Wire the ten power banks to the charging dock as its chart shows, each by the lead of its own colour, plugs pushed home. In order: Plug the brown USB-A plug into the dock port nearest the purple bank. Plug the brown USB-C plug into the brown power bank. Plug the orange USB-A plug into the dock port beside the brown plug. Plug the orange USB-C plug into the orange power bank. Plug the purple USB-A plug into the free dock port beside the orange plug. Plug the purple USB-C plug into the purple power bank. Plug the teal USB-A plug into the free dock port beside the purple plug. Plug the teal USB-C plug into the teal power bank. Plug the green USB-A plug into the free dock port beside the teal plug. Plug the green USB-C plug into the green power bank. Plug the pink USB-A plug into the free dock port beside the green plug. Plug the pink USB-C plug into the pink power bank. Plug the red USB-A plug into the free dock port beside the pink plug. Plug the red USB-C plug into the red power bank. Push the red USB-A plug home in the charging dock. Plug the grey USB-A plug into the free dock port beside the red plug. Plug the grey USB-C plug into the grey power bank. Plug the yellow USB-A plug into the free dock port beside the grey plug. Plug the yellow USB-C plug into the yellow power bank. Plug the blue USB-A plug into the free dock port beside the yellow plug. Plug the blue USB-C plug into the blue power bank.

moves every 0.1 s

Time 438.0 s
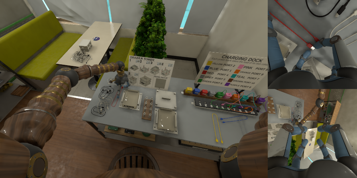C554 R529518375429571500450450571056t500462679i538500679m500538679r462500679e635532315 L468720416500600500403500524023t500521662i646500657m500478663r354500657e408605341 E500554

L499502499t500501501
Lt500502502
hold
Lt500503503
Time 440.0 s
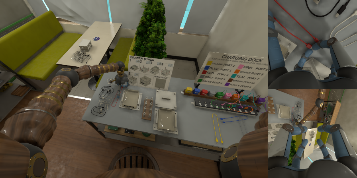C554 R529518375429571500450450571056t500462679i538500679m500538679r462500679e635532315 L468720416500600500403500524006t500512662i642500661m500487663r361500663e408605341 E500554

Li494500505r504500503
hold
hold
L499500498i497500502r502500502
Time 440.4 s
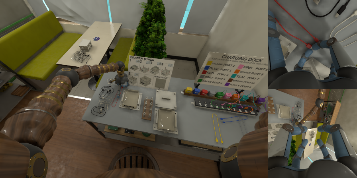C554 R529518375429571500450450571056t500462679i538500679m500538679r462500679e635532315 L468720416500600500403500524005t500512663i640500663m500487663r363500665e408605341 E500554

L499499498
L499497499r501500501
L499494499i495500503m500506496r498500498
L499491499t500496497i493500505m500507495r498500499
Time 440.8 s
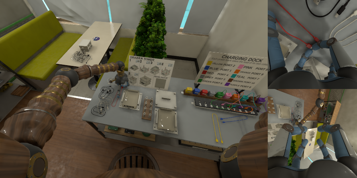C554 R529518375429571500450450571056t500462679i538500679m500538679r462500679e635532315 L468719416500600500403500524005t500512663i637500664m500487663r364500666e408604341 E500554

L499490499i492500505r501500500
L499490499i492500505r503500502
L499492499i492500505r507500505
L500495499i492500505r508500505
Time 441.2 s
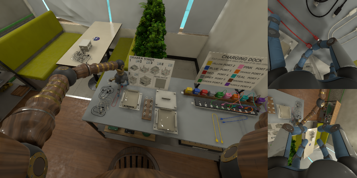C554 R529518375429571500450450571056t500462679i538500679m500538679r462500679e635532315 L467715416500600500403500524005t500512663i628500670m500487663r367500668e406603341 E500554

Li492500505r507500505
Li491500504r505500503
L499499498i493500503r504500502
Li495500502r501500500
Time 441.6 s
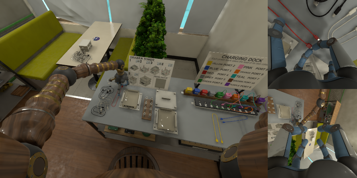C554 R529518375429571500450450571056t500462679i538500679m500538679r462500679e635532315 L468715416500600500403500524005t500512663i619500675m500487663r374500673e406602341 E500554

Lr502500501
Lr504500502
L499497499
L499492499
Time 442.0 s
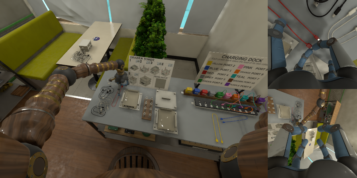C554 R529518375429571500450450571056t500462679i538500679m500538679r462500679e635532315 L468714416500600500403500524005t500512663i616500676m500487663r379500675e405602341 E500554

L499484499r503500501
L499474499e496486504
L499464499e494480505
L499455499m500508495r503500501e492477505
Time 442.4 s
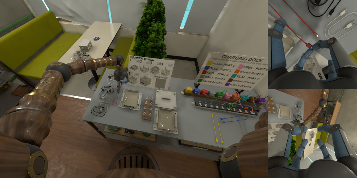C554 R529518375429571500450450571056t500462679i538500679m500538679r462500679e635532315 L468702416500600501403500524005t500512663i616500677m500487663r382500676e401596342 E500554

L499448498t500494496m500509494e492476505
L499444499t500494495m500511492e492473504
L499443499t500493494m500512491e495471505
L499443499t500492494m500513490e497471505
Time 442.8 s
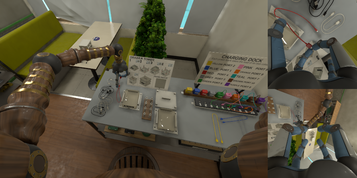C554 R529518375429571500450450571056t500462679i538500679m500538679r462500679e635532315 L467678416500600501403500524005t500512663i616500677m500487663r384500677e395583343 E500554

L499442499t500491493m500515489e496471503
L500441499e497471502
L500440499499500498500e498473502
L500437498499500496500e494473499
